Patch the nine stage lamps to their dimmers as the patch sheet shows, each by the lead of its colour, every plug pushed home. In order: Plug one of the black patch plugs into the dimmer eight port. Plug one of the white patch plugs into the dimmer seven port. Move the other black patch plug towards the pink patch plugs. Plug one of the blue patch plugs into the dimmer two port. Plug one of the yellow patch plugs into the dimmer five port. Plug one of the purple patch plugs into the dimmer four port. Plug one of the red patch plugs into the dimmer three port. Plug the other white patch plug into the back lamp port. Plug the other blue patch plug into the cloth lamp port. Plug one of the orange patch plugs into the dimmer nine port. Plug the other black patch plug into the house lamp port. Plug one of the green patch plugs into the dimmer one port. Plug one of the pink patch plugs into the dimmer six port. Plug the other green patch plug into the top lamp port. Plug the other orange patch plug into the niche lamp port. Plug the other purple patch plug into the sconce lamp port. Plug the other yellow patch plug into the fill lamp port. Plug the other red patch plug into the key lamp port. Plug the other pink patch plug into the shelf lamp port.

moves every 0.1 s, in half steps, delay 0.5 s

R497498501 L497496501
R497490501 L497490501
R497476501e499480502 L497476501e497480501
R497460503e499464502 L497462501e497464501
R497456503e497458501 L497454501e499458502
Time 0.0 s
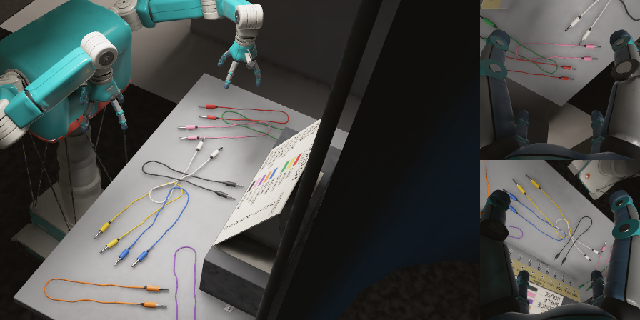C548 R442779526500600499553501585126t500427623i572500623m500572623r428500623e389759492 L536791599501600500446500416126t500573623i573500623m500427623r427500623e513770660

R499466502e498466499 L497466501e499468502
R500482500 L500482500e499482502
hold
L499496502
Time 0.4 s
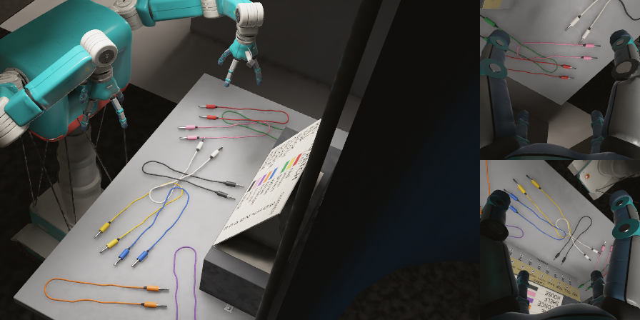C548 R442775526500600499553501585126t500427623i572500623m500572623r428500623e389755492 L536787599501600500446500416126t500573623i573500623m500427623r427500623e512766660

hold
hold
hold
B500500495
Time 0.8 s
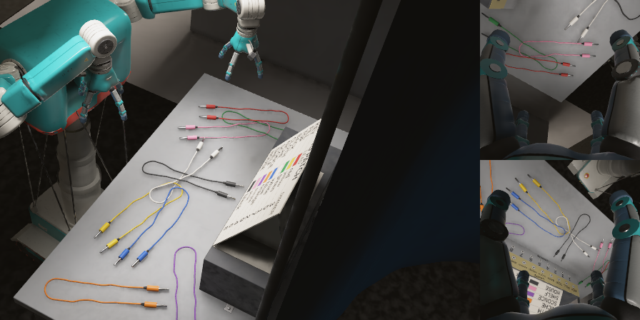C548 R442771526500600499553501585126t500427623i572500623m500572623r428500623e389751492 L536783599500600500446500416126t500573623i573500623m500427623r427500623e512761660

B500500483
B500500467
L494496498 B500499452
R496498498 B500497442
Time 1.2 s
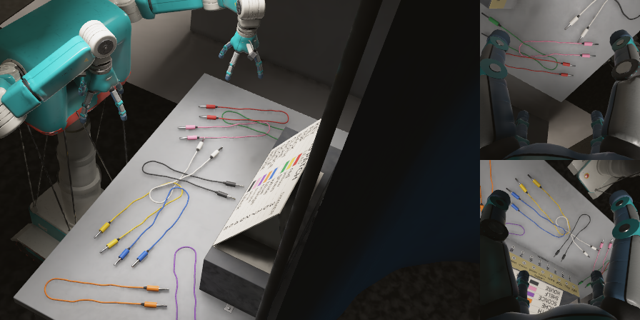C548 R442771526500600499553501585126t500427623i572500623m500572623r428500623e389751492 L536783599500600500446500416126t500573623i573500623m500427623r427500623e512761660

R499498497 B500496434
L501498498 B500494430
B500492430
L497496501 B500489436
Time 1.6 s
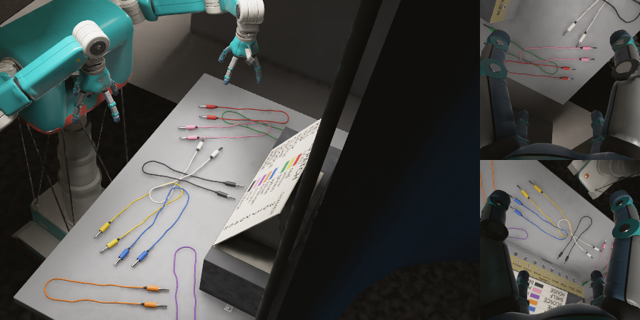C548 R434771524500600499560501580126t500427623i572500623m500572623r428500623e379751494 L534782588500600500439500421126t500573623i573500623m500427623r427500623e516761650

B501486442
B501484451
B502482464
L501496503 B503481478
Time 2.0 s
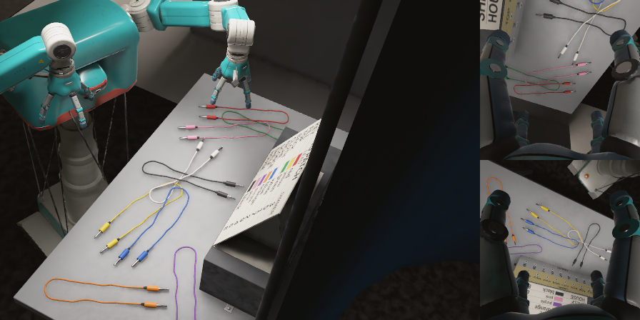C548 R415771519499600499575501566126t500427623i572500623m500572623r428500623e355751501 L526782562500600500424500435126t500573623i573500623m500427623r427500623e521761627

L501496503 B506479494
L503496503 B516479503
R500496500 B531478512
L504500495 B544479519
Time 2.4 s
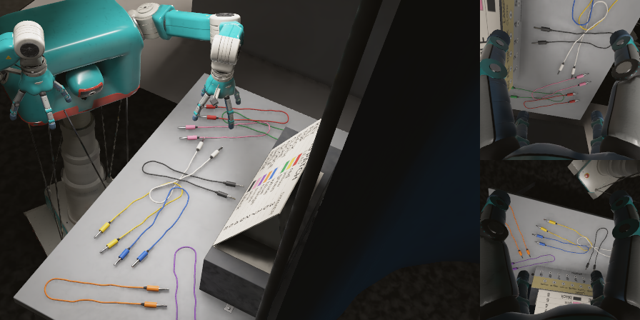C548 R400771518499600499585501553126t500427623i572500623m500572623r428500623e339751510 L517782543500600500415500447126t500573623i573500623m500427623r427500623e521761609

B552481521
B554481522
B551482522
R494494508 B542483523
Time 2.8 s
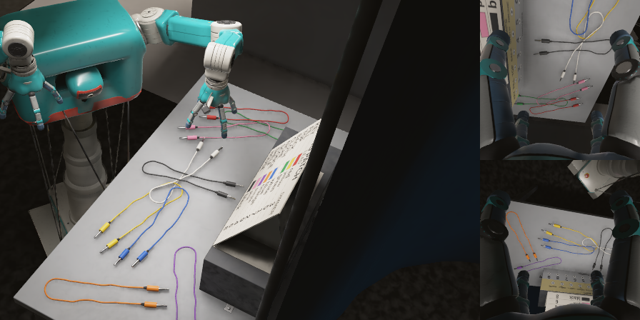C548 R399770514500600499587501550126t500427623i572500623m500572623r428500623e337751507 L517781535501600499413500451126t500573623i573500623m500427623r427500623e525761598

B529483523
B514483525
B505483533
B502485530
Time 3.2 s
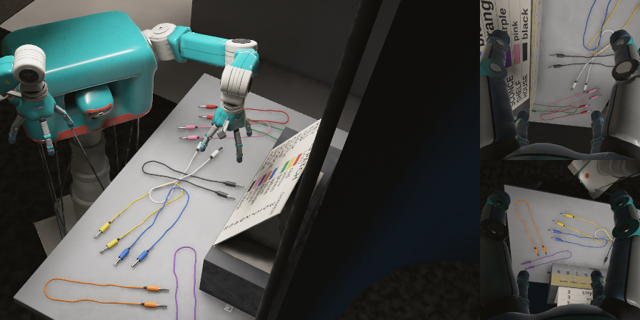C548 R411771494499600500587501550126t500427623i572500623m500572623r428500623e348751489 L528783514500600500413500451126t500573623i573500623m500427623r427500623e535761579

B502486533
R502500494 L500502496 B502487545
L504500502 B502488557
B502490563
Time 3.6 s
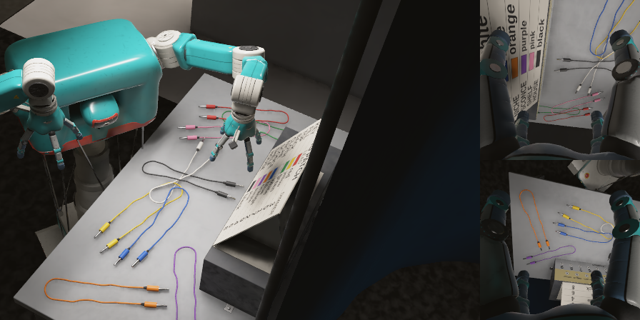C548 R420770489499600499584501555126t500427623i572500623m500572623r428500623e356751480 L535782516500600500416500446126t500573623i573500623m500427623r427500623e539761580

B502492567
R498498499 B503494571
B503496574
L501498503 B503498573
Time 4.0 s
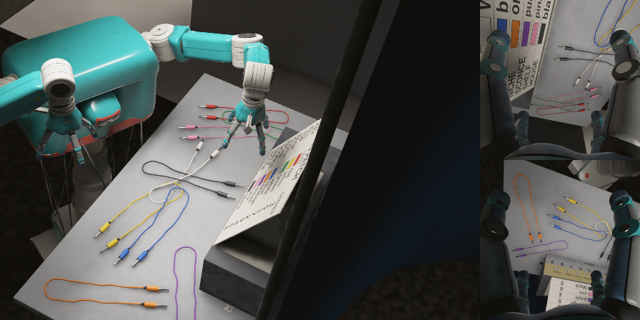C548 R432771489499600499576501565126t500427623i572500623m500572623r428500623e371751472 L543783531500600500424500436126t500573623i573500623m500427623r427500623e538761596

B503501567
B503503559
B502505550
B502507539
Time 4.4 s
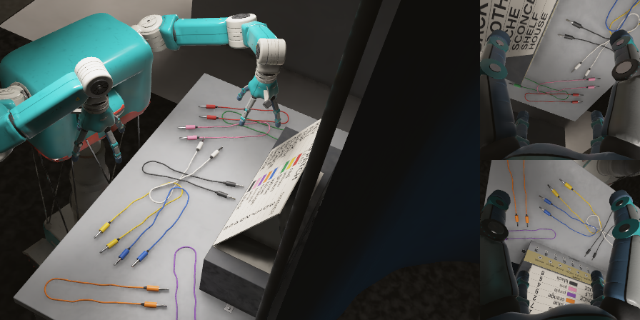C548 R453771494499600499559501581126t500427623i572500623m500572623r428500623e395751464 L552783561500600500441500419126t500573623i573500623m500427623r427500623e533761620

L498496499 B502509526
L499496497 B501510511
R496496498 L497496497
hold
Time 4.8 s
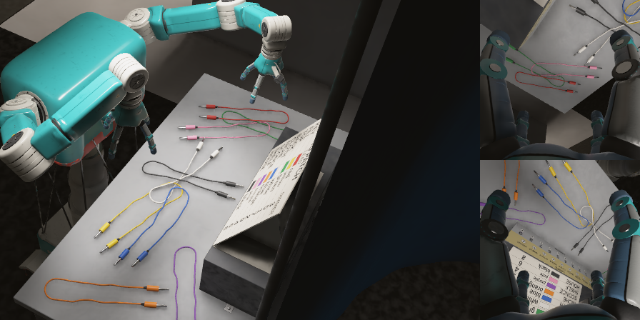C548 R468771501500600499545501589126t500427623i572500623m500572623r428500623e417751461 L554783583500600500455500411126t500573623i573500623m500427623r427500623e525761639

R495496502
L500498500
hold
hold
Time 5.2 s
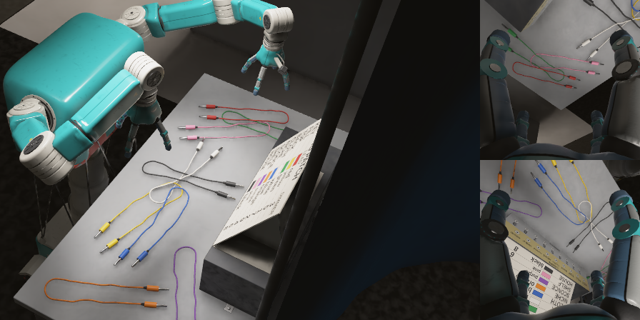C548 R472771502500600499542501591126t500427623i572500623m500572623r428500623e423751461 L555783586500600500458500409126t500573623i573500623m500427623r427500623e523761643

hold
hold
hold
R509518515498494495500t500507500i494500500m500494500r506500500e497494503 L482506521494500499500e500498546 B500500500
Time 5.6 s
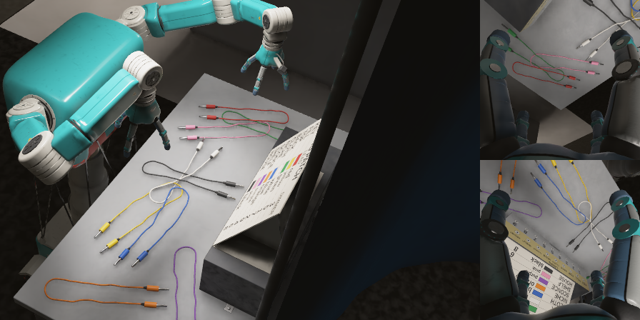C548 R471771502500600499542501591126t500427623i572500623m500572623r428500623e423751461 L555783586500600500458500409126t500573623i573500623m500427623r427500623e523761643

R520538528495486487500t500512500i488500500m500488500r512500500e493486506 L464514543487500499500e493494593
R529552543493478482500t500511500i489500500m500489500r511500500e501490507 L452520566477500499500e485502631
R536564548492474479500t500509499i490500499m500490499r510500499e517506505 L445524572465500500500e473520647
R538572547490474478500t500506500i490500500m500490500r510500500e532518507 L442528573459500500500
R540574548489474480500t500505500i489500500m500489500r511500500e539520510 L442528573459500500500
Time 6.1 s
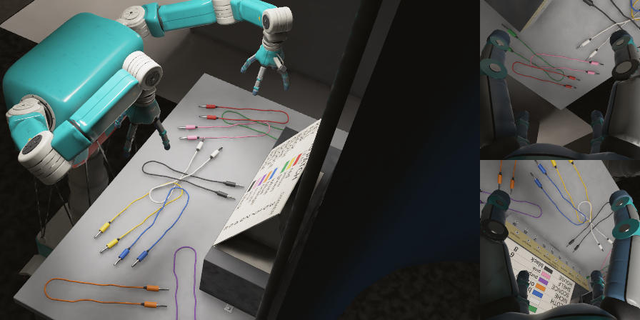C548 R472773502501600499540501591126t500429623i571500623m500571623r429500623e423750461 L553783587501600498457499409126t500573623i573500623m500427623r427500623e523761647

R541574551489476480500t500505500i488500500m500488500r512500500 L442524573459500500500
R541574551487476479500t500506500i489500500m500489500r511500500 L440524574457500499500
R540574548486476481500t500507500i489500500m500489500r511500500e557538520 L442526573457500499500
R540576548486478481500t500508500i488500500m500488500r512500500 L443528571456500501500
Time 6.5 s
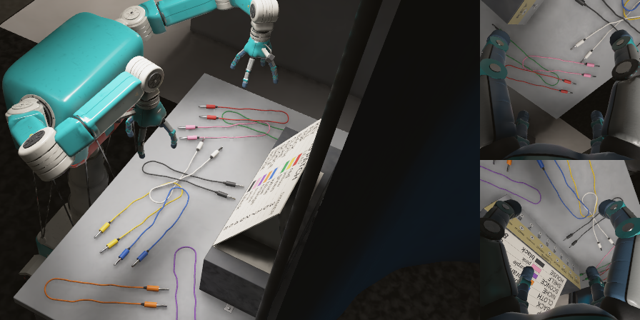C548 R479784510514599494526502597103t500442623i558500623m500558623r442500623e426751462 L544788599501598480457482411126t500573623i573500623m500427623r427500623e518764677

R541578546486478481500t500509500i488500500m500488500r512500500 L444526569456500501500
R541576546484478482500t500509500i488500500m500488500r512500500 L446526568455500498500
R542578544484480482500t500511500i494500500m500494500r506500500 L449524567453500497500
R544578545484480482500t500512500i494500500m500494500r506500500 L456522562451498496500
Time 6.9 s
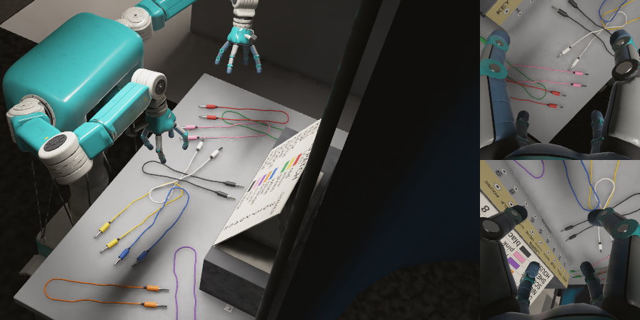C548 R489801521530595489508509599083t500448623i545500623m500545623r455500623e437757466 L532795614502587450457456421126t500573623i573500623m500427623r427500623e496768706

R544580543481480483500t500512500 L467516547455500498500
R545580541481480483500t500503499i492500498m500492498r508500498 L477510529461500499500
R543582541481480483500t500509497i483500494m500483494r517500494 L489506515477500499500
R542582538480482485500t500503499i496500499m500496499r504500499
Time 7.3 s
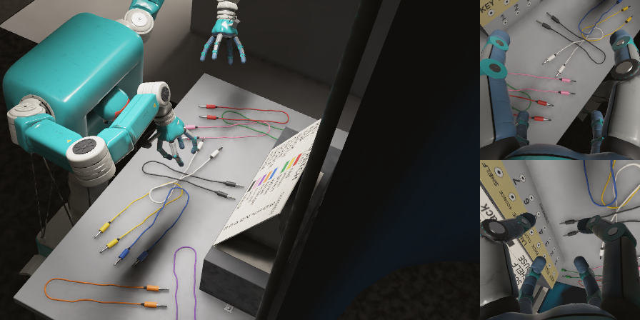C548 R500820532545588484492522597057t500461623i531500624m500531624r469500624e450765474 L519802630502563422457430443126t500573623i573500623m500427623r427500623e462761718

R540582533480484485500t500509498i493500497m500493497r507500497
R538578527482486486500t500498501i506500502m500506502r494500502
R530564517489490491500t500498501i508500502m500508502r492500502
R521548507t500497502i508500503m500508503r492500503
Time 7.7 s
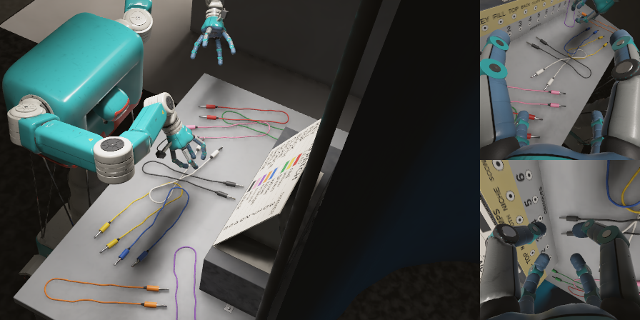C548 R509836540556580481482535592042t500470623i525500623m500525623r475500623e460775485 L514804637504540408457418463126t500573623i573500623m500427623r427500623e451765720

R513524501
hold
hold
R498496499
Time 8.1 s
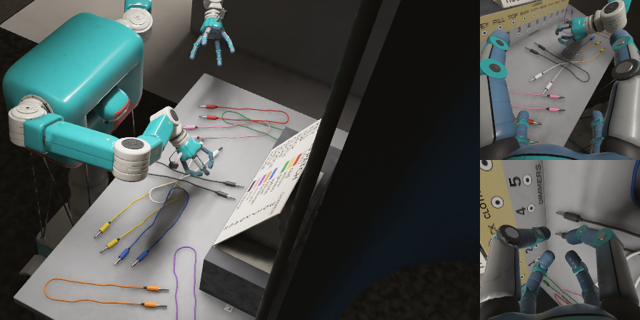C548 R518854546566571477476549584031t500475622i520500621m500520621r480500621e467787496 L514805637504539408457417464126t500573623i573500623m500427623r427500623e451765720

hold
hold
R498494499 L497494501
hold
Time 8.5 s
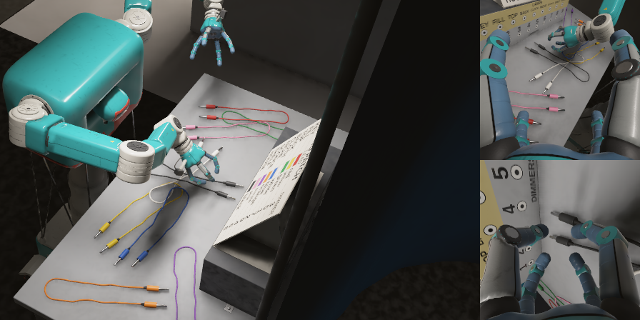C548 R520859547567571477475550583039t500473623i526500623m500526623r474500623e467789497 L514804637504539408457418464126t500573623i573500623m500427623r427500623e451765720

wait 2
R528512495e501504503
R553530488500498500500e503516512
R556544487e503532512 Le502500501
R542552490500498500500
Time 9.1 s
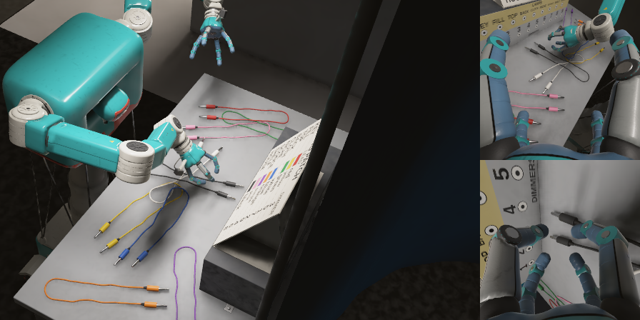C548 R520859546567571477475550583039t500473623i526500623m500526623r474500623e467789496 L514804637504539408457418464126t500573623i573500623m500427623r427500623e451765720

R525548493
R512532497 L497494501
R503516499
R500504500
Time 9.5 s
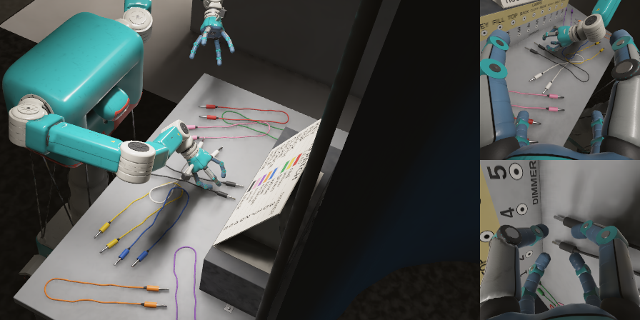C548 R529865544567571478475550583039t500474623i526500623m500526623r474500623e467792498 L514804637504539408456418464126t500573623i573500623m500427623r427500623e451764721

hold
hold
R498498499
R498500499
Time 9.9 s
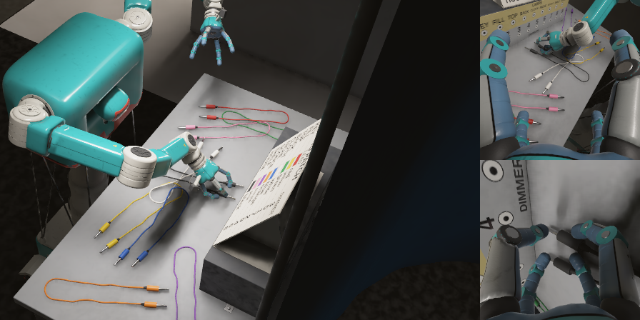C548 R533873543567571478474550583039t500474623i526500623m500526623r474500623e468799500 L514804637504539408457418464126t500573623i573500623m500427623r427500623e451765721

hold
Ri501500500
Rm500501500
Ri502500500
Rt500505500i497500500m500496500r504500500
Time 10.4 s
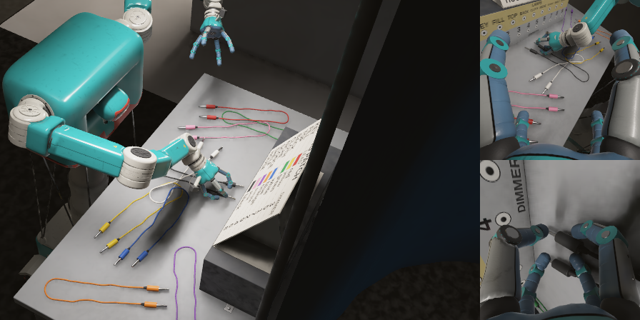C548 R533874543567571478474550583039t500474623i526500623m500526623r474500623e468799500 L514804637504539408457418464126t500573623i573500623m500427623r427500623e451765721

R500498500t500512500i489500500m500488500r512500500
R500498500500498500500t500513500r512500500
Ri488500500m500489500r512500500
R500498500t500505500i501500500m500499500r506500500
Rt500502499i495500498m500494497r504500498
Rt500506496i488500493m500487493r508500494
Rt500510494i481500491m500481490r514500491
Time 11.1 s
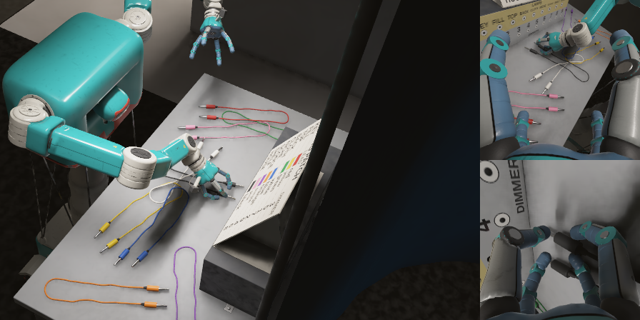C548 R533874543567571478474550582022t500483624i519500623m500519624r482500624e467799500 L514804637503539408457418464126t500573623i573500623m500427623r427500623e451765721

Rt500511493i478500488m500478488r515500490
Rt500510493i475500485m500476485r514500490
R499496502m500475485r513500491
Rt500509494m500475484
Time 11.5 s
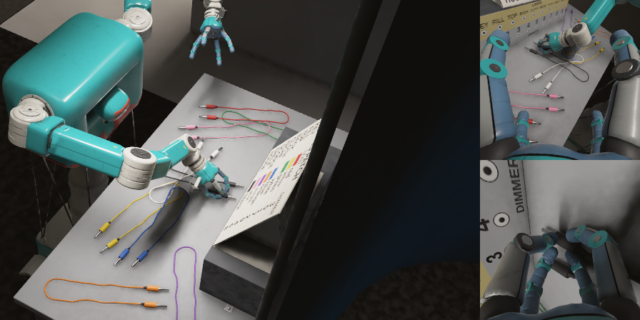C548 R533874543567571479473550582016t500488623i519500624m500517624r488500623e467800500 L514804637503539408457418464126t500573623i573500623m500427623r427500623e451765721

hold
Ri475500484
hold
hold
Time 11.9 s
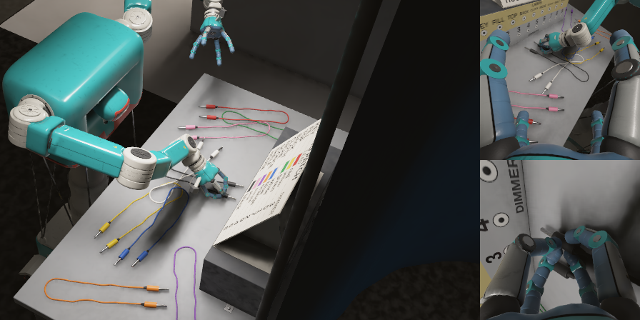C548 R533874543567571479473550582008t500494619i517500623m500515623r495500618e467800500 L514804637503539408457418464126t500573623i573500623m500427623r427500623e451765721

Ri475500485
hold
hold
hold
